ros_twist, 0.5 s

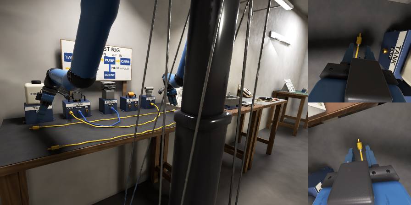R 528 -507 929, -2 -35 -94, -100 7 0, 36. L 584 374 929, 3 35 -94, 100 -7 0, 36. Base. Camera -407 412 1206, 77 -60 -21, -60 -80 6

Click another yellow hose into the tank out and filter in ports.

right_twist: {linear: {x: 0.001, y: -0.007, z: -0.084}, angular: {x: 0.00, y: 0.00, z: 0.01}}
right_gripper: {position: 0.036}
left_twist: {linear: {x: 0.001, y: 0.029, z: -0.080}, angular: {x: 0.00, y: 0.00, z: 0.02}}
left_gripper: {position: 0.036}
cmd_vel: {linear: {x: 0.000, y: 0.000}, angular: {z: 0.000}}
